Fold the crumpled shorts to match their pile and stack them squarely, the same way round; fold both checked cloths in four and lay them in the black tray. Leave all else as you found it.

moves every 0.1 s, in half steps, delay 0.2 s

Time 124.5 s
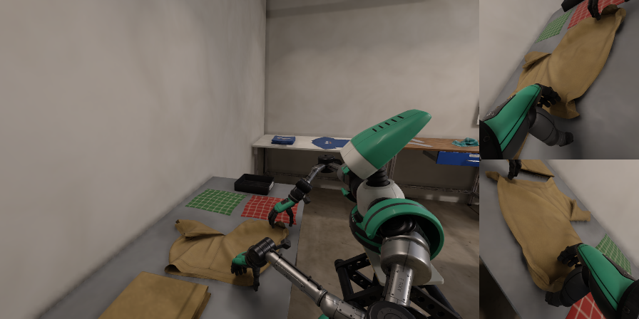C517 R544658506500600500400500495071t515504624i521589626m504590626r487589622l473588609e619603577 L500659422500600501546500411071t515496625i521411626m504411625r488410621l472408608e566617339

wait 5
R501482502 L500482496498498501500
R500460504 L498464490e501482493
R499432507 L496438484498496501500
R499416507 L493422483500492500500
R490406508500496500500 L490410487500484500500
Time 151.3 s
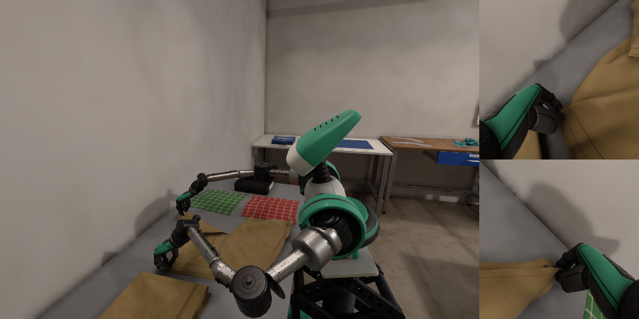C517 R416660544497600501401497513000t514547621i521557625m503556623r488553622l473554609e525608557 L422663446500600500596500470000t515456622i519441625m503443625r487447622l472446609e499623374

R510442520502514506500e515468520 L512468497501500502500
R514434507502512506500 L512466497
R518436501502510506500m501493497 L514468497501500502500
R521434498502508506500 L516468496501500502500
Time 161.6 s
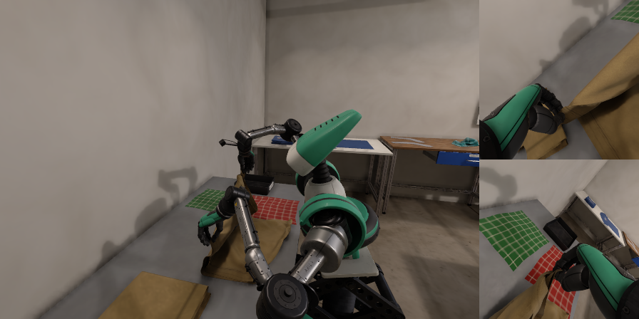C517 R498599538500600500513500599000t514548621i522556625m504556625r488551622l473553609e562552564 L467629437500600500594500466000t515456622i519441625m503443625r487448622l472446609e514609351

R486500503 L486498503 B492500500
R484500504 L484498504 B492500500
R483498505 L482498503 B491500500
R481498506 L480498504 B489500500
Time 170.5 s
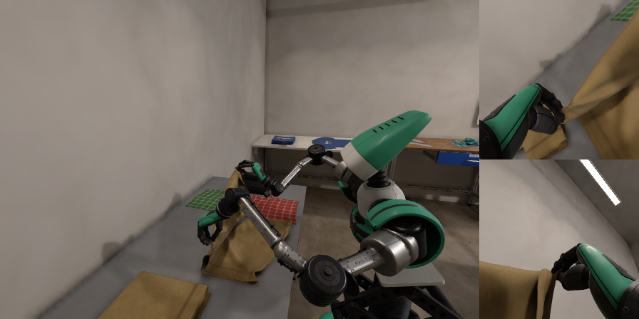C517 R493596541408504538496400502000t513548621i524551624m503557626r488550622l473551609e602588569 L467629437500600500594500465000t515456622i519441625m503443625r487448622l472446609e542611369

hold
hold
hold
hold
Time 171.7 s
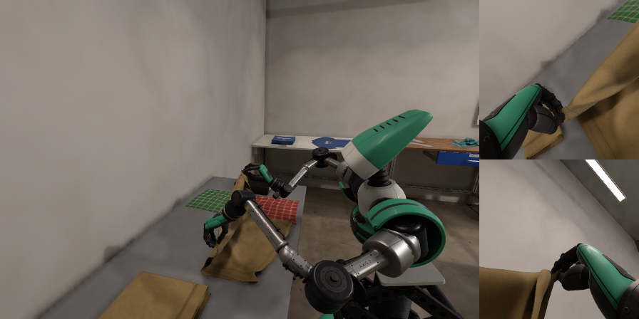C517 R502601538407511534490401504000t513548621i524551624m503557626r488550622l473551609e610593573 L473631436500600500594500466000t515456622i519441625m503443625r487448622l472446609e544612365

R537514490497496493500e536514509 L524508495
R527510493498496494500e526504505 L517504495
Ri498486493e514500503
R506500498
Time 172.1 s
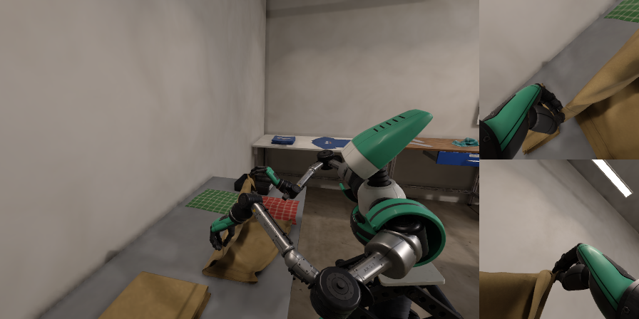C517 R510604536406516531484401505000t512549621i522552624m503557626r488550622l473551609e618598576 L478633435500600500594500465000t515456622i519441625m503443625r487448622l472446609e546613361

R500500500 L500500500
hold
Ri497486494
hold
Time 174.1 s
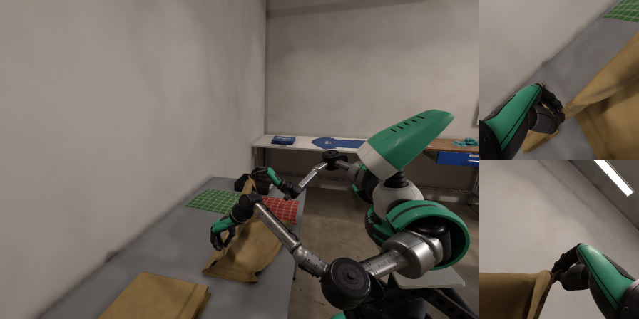C517 R511605535406517530484401505000t512549621i523551624m503557626r488550622l473551609e624597571 L478633435500600500594500465000t515456622i519441625m503443625r487448622l472446609e555612367

R468498506 L466498507 B483500500
R469500508 L466500507 B483500500
R470500506 L471498508 B484500500
R471500508 L473500507498500501500 B485500500
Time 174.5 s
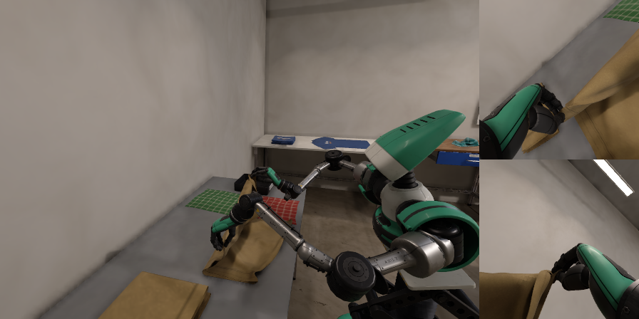C517 R511605535406517530484401505000t512548621i523551624m503557626r488550622l473551609e626596568 L478633435500600501594500465000t515456622i519441625m503443625r487448622l472446609e560611372

R474496506 L474498506 B486500500
R476498505e484492492 L474498504 B487500500
R480500504 L478498505 B489500500
R484498504 L482498503 B491500500
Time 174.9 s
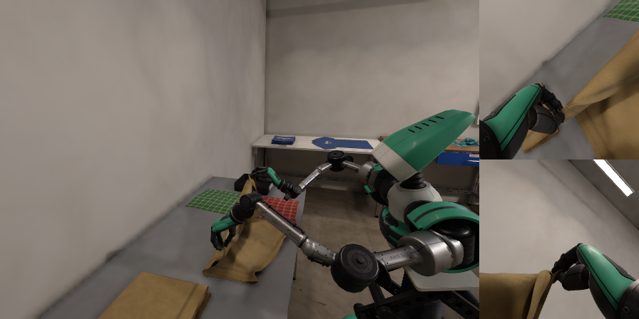C517 R511605535406517530484401505000t512549621i523551624m503557626r488550622l473551609e628596565 L478633435501600500594499465000t515456622i519441625m503443625r487448622l472446609e564609376

R486500503 L486500503 B492500500
R488500503 L488500503 B494500500
R492498501 L493498503 B496500500
hold
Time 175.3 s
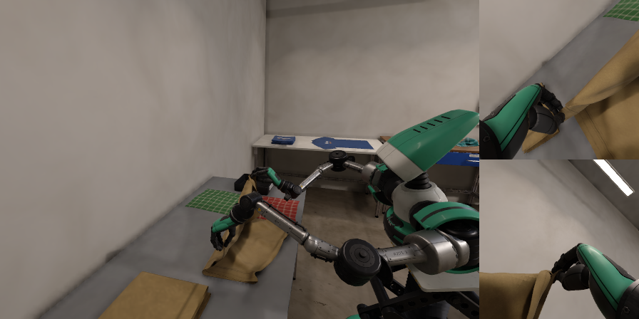C517 R511605535406517530484401505000t512549621i523551624m503557626r488550622l473551609e629595562 L478633435500600500594500465000t515456622i519441625m503443625r487448622l472446609e567607380

hold
hold
hold
hold
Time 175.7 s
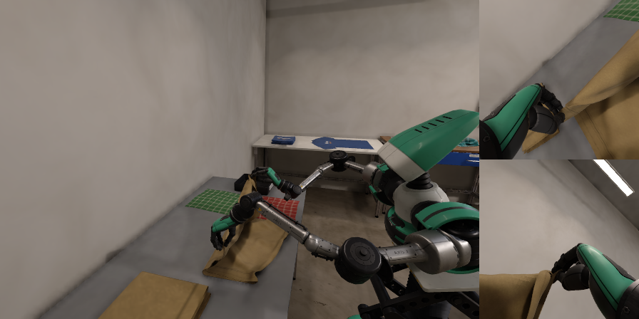C517 R511605535406517530484401505000t512549621i523551624m503557626r488550622l473551609e629595562 L478633435500600500594500465000t515456622i519441625m503443625r487448622l472446609e568607381

hold
R508506499499500498500 L506502498
R514514497499498498500 L512508497501500502500
R524522495499496496500 L519514494501500504500
R530528494498496494500 L524516495501500504500
R534532493497496493500 L526516494501500504500
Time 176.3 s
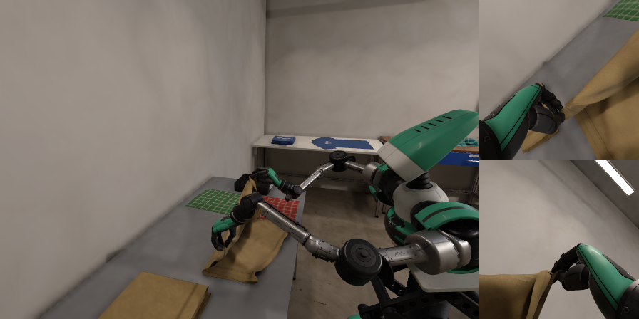C517 R512606535406518529483402505000t512549621i523551624m503557626r488550622l473551609e630595562 L479634435500600500594500465000t515456622i519441625m503443625r487448622l472446609e569608379

R534532493500496494500 L526518494501500504500
R534532493500496494500 L523518493501500504500
R532534494497496493500 L523518493501500504500
R532534494497496493500e521502509 L524518495503500503500
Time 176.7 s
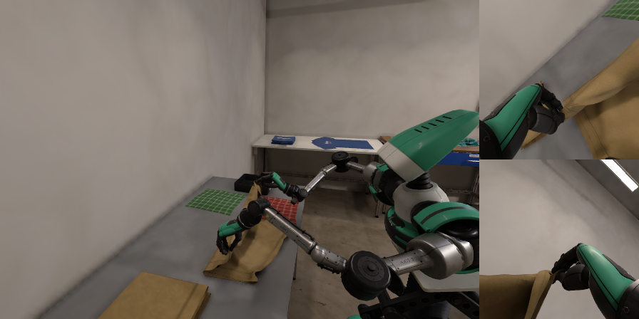C517 R518613534406522526479402506000t512549621i523551624m503557626r488550622l473551609e635597564 L484637434497600501594503465000t515456622i519441625m503443625r487448622l472446609e570613372

R532534494498496494500r500499500 L522516495503500503500
R532532494498496494500 L521518494501500504500
R532532494497494493500 L519516494
R532534494499494492500 L520518496501502504500
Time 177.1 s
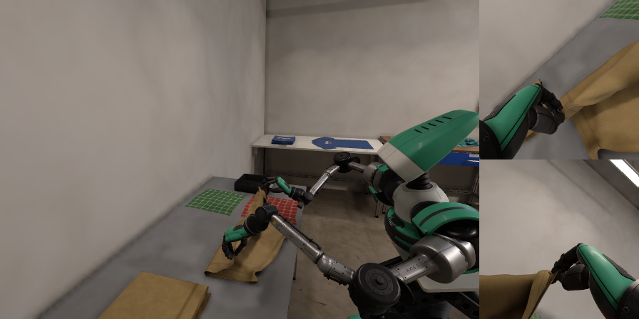C517 R525620532407527523474404506000t512549621i523551624m503557626r488550622l473551609e639599566 L488641433494600502594506466000t515456622i519441625m503443625r487448622l472446609e573617366

R534534493500496494500e530516510 L520516496
R532534494500496494500e529518508 L520518496501500504500
R532534494498494494500 L517516495501500504500
R533534495498494494500 L518516497502500506500
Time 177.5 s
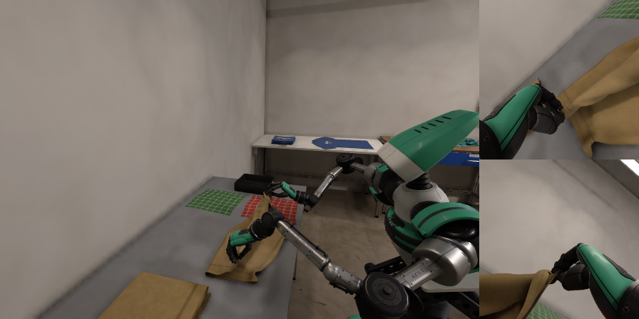C517 R531627531407532520469405506000t512549621i523551624m503557626r488549622l473551609e644601568 L492645432491600503593509465000t515456622i519441625m503443625r487448622l472446609e575619362

R532536494499494492500 L516516496
R530534494499496492500 L516516496501500504500
R530534494500496494500 L516516496503500503500
R531534496498496494500 L516516496502500506500
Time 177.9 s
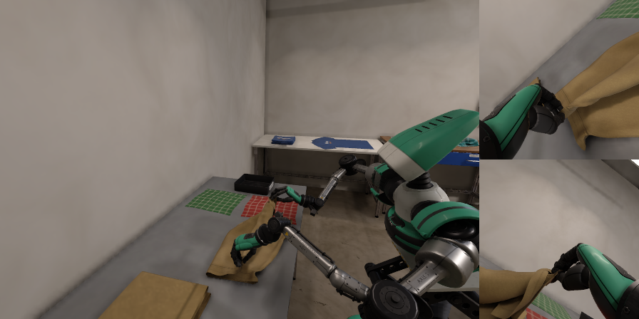C517 R537634529408536516465407506000t512549621i523551624m503557626r488549622l473551609e649604569 L495648431488599504593513465000t515456622i519441625m503443625r487448622l472446609e578621358

R532534494500494494500 L514514497502500506500
R526526494500496494500 L510512498
R518520497499496496500 L507508497501500502500
R510510498499498498500 L504506500
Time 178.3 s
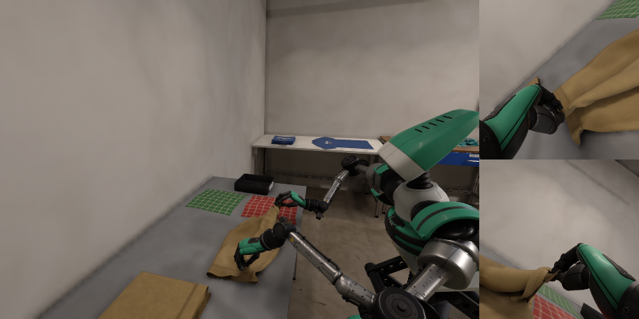C517 R544642528409540513460408506000t512549621i523551624m503557626r488549622l473551609e654605570 L498652431485599506592516465000t515456622i519441625m503443625r487448622l472446609e581623354

hold
hold
R500500500
hold
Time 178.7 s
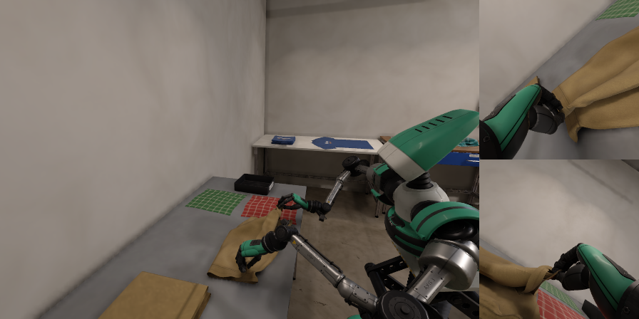C517 R546644528410542512458409505000t512549621i523551624m503557626r488549622l473551609e655606570 L499653430484599506592517466000t515456622i519441625m503443625r487448622l472446609e581624354

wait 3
R504500499499500498500 L504500499501500504500
R506502498 L506500500504498509500
R509504496 L510504498506498515500
R512508493499500498500 L512504497507498517500
R514508492 L513506499507498519500
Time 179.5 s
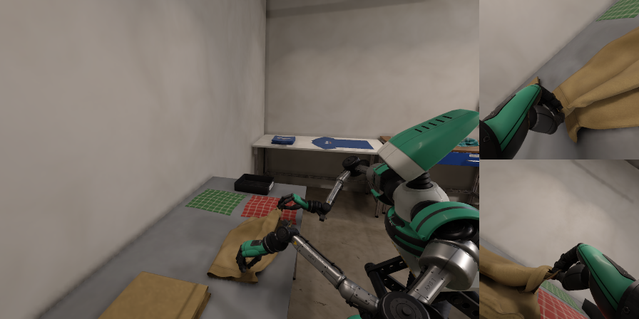C517 R546645527410543512458410506000t512549621i523551624m503557626r488549622l473551609e655606570 L499653430481598507592520466000t515456622i519441625m503443625r487448622l472446609e582625353

R513508495499500498500 L513506499507496519500
R513508495499500498500 L514508498508498520500t504475487e520510479
R512510493500500496500 L514506498506498521500
R512508493 L514506498507498519500
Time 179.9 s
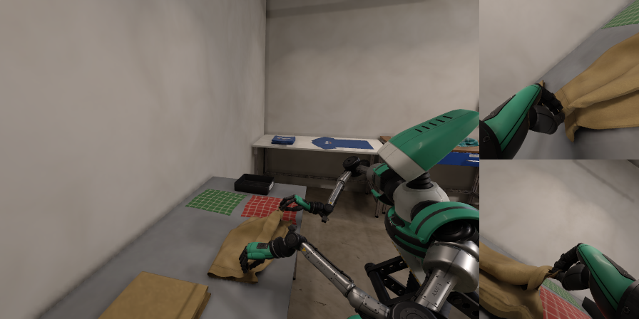C517 R549647526411544511457410506000t512549621i523551624m503557626r488549622l473551609e656606570 L501654430469594511589533469000t515456622i519441625m503443625r487448622l472446609e586628348

R513508495499500498500 L513506501507498519500
R513508495499500498500e511510500 L513506499507498519500
R512508493e513512501 L513506499507498519500
R511506496499500498500e509506501 L510506498507498517500
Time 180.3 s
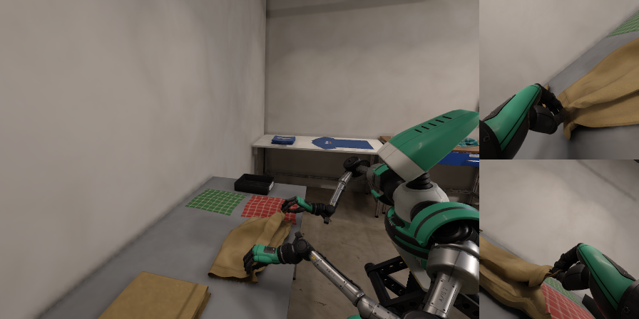C517 R551649525412546511455411506000t512549621i523551624m503557626r488549622l473551609e657607570 L503656430456589514584546472000t515456622i519441625m503443625r487448622l472446609e591630345

R509504496499500498500 L509504501505498513500
Li501519492
hold
hold
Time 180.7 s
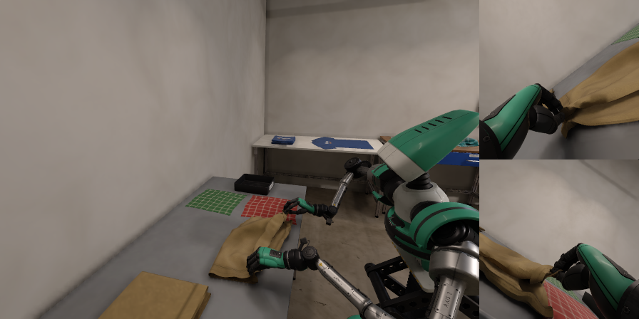C517 R553650524412547511453412506000t512549621i523551624m503557626r488549622l473551609e659608570 L505657430446582517579557475000t515456622i519441625m503443625r487448622l472446609e595634343

hold
hold
Rt506515492i497492496m501493496r499504500l499504501 Lt502483492i499513495m501505497r500496501l500496501
Rt504495500i498505499m501504498r499514501l498511501 Lt500505500i500498499m501493499r499485501l499487501
Rt503476503i498515501m501511499r500519501l499519501 Lt499524503i500485500m501485500r500481500l500478500
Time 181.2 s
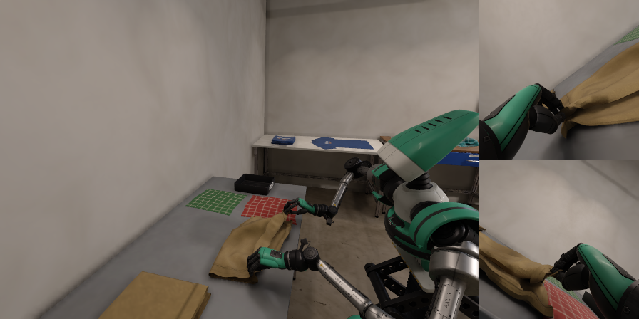C517 R553650524413547511453412506000t512549621i523551624m503557626r488549622l472551609e659608570 L505657430445582518578557476000t516456622i521441626m503443625r487448622l472446609e595634343

Rt503472504i499520501m501513499r500519500l501518500 Lt499528503i500482500m500487500r500479500l500484500
Rt503473503i499518501m500512500r501512499 Lt499525502i500484500m500486500r501487499l501490500
Rt501489500i500509500m500506500l501506499 Lt499511500i500494500m500492500l501494499
Rt500497500i500502500 Lt500503500m500495500l501495499
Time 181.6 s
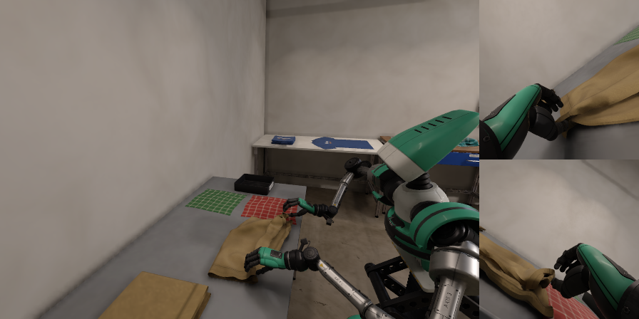C517 R553650524413547511453412506026t515527624i521567625m504569625r487569622l472571610e659608570 L505656430445582518578557476035t515478624i521426625m504429625r487427622l472426610e595634343

Rt500502500 Lr500499500
Lt500499500
Rm500499500
hold
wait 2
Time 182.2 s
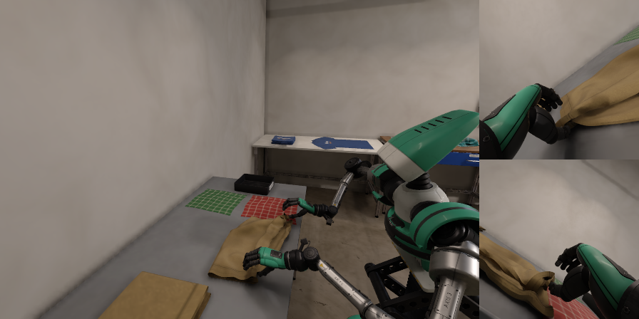C517 R553650524413547511453412506035t515522624i521572625m504572625r488573622l472574609e659608570 L505657430445582518578557476045t515483624i521423625m504423625r488423622l473421609e595634343

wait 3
R509492505500498496500 L504488494497502499500
R519482514500496489500 L508474488496502495500
R529470525499494481500 L513454480497504493500
R533460528497494475500 L516444476496506489500
R525454520498494473500 L510440477494510485500
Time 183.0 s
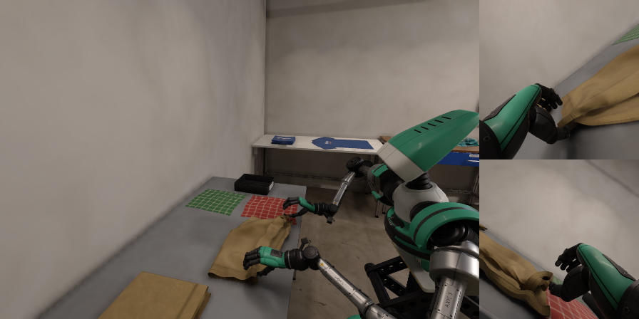C517 R555649525414550510450414506035t515522624i521572625m504572625r488573622l472574609e664607570 L505655429447583517579556474045t515483624i521423625m504423625r488423622l473421609e595632342

R510452509497492471500 L501444482491510484500
R499454503498492468500 L494448485491508484500e487456494
R494454500498494468500 L493452488493508483500
R493452499498496468500 L493454488493508483500
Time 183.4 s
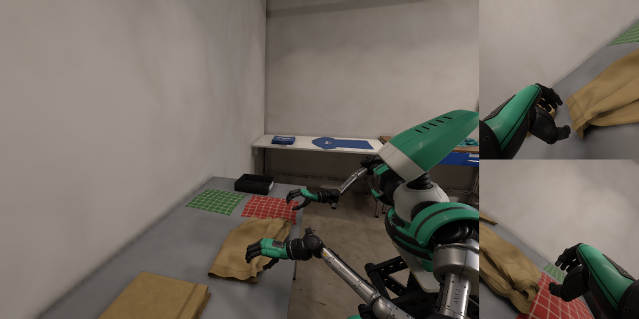C517 R560642529424565506435424505035t515522624i521572625m504572625r488573622l472574609e681604569 L508643425455588516582548468045t515483624i521423625m504423625r488423622l473421609e594624337

R493454499498496468500 L493458488493508483500
R488454498498496468500 L493458492491508484500
R486458497498496468500 L491462495493508483500
R486466497498496473500 L492472497495506487500
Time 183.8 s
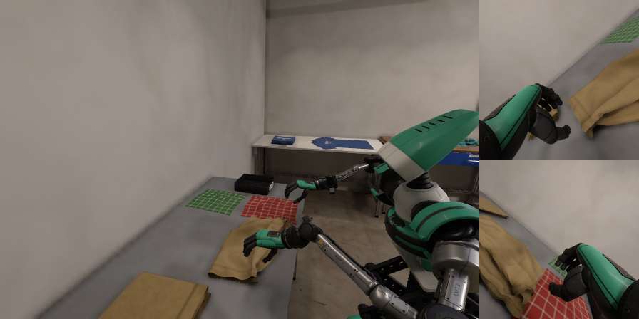C517 R559633529440580503420440503035t515522624i521572625m504572625r488573622l472574609e682601569 L507634422466593514585537461045t515483624i521423625m504423625r488423622l473421609e591617338

R490474496499496481500 L493480499496504491500
R495486498500498489500
R499494498 L500494500499502498500
hold
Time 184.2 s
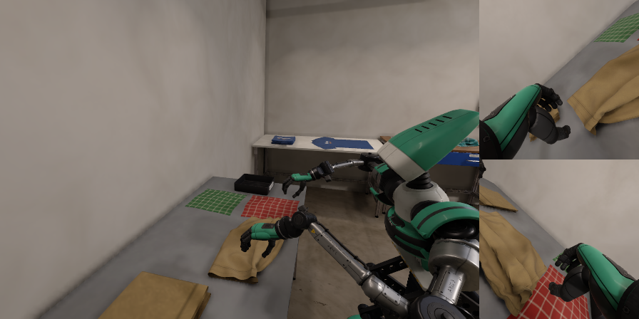C517 R557626528456590501410456501035t515522624i521572625m504572625r488573622l472574609e675600570 L506629422476596512586527456045t515483624i521423625m504423625r488423622l473421609e588614341

hold
hold
R489500489499504496500t500494500i500506500m500506500r500506500l500506500 L500500517497500499500t500506500i500494500m500494500r500494500l500496500
R473502476496508491500t500488500i500511500m500512500r500512500l501510500 L503500535496500495500t500511500i500489500m500489500r500488500l500489500
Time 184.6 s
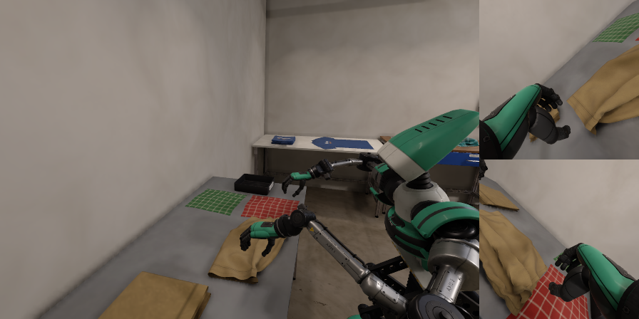C517 R557625528458591501409458500035t515522624i521572625m504572625r488573622l472574609e674600570 L506628422477597512586526455045t515483624i521423625m504423625r488423622l473421609e587614341

R454506460495514483500t500483500i500516500m500517500r500514500l500516499 L505504561494500490500t500516500i500484500m500484500r500484500l500485498
R445510453495518476500t500482500i500518500m500518500r500516500l500516497 L506510573492498486500t500518500i500485500m500483500r500483500l500485496
R442514448494520474500t500482500i500517500m500517500r500517500l500514496 L507514581491500484500i500488500l500491496
R446520451494520474500i500510500r500512500l500509497 L507516575491500484500e459492570
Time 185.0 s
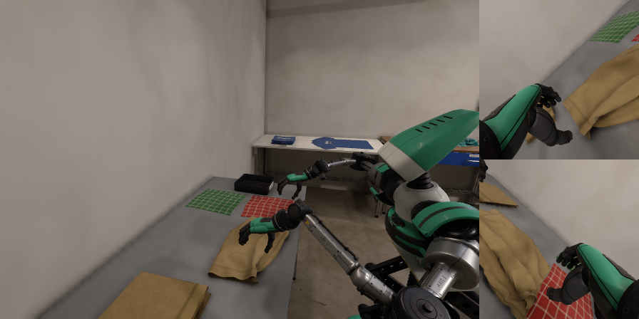C517 R551626523465594501406466508061t515509624i521585625m504585625r488585622l472588609e663599571 L506629430482598509587520455071t515496625i521410626m504410625r488409622l472407608e583614347

R453526454494522474500i500505500r500507500e395484469 L508522568491500484500
R460530460494522474500 L509526561491500484500m500499500
R465534467494522474500 L508530553491500484500
R471538471494520474500 L507534545491500484500
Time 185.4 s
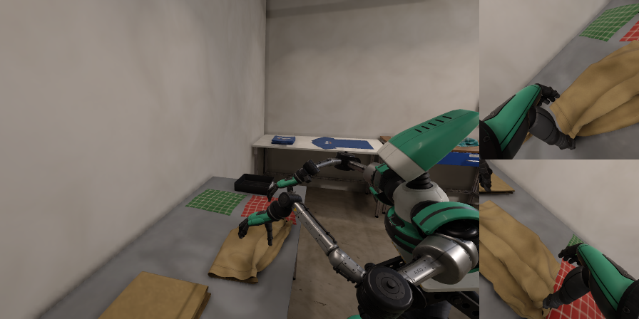C517 R541631513483599500404484523090t515494624i521599625m504599625r488600622l472598606e639596566 L508633444493600503589507454090t515506624i521401626m504401625r488401622l473403606e575614361

R478542477494520474500 L504536537491500484500
R482544481495520476500 L503540529491500484500
R488550487495520478500 L503546518492498486500
R493556494494516481500 L502554510496498489500
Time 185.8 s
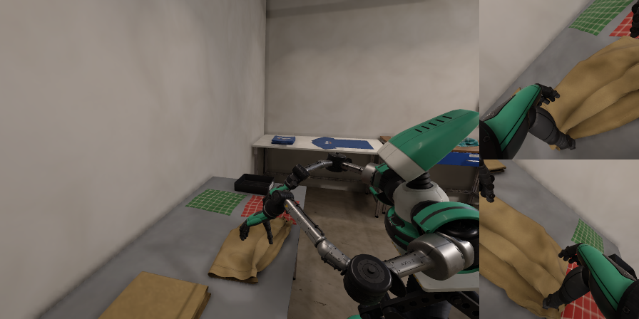C517 R536639508501600497407502537091t515494624i521599625m504599625r488600622l472598606e624596558 L510640453505600497589494454090t515506624i521401626m504401625r488401622l473403606e571614372

R503568497496510489500e488518492 L505566502497500493500
R507576497499504496500 L508574499
R510566498 L512568497
R510548498 L508548499
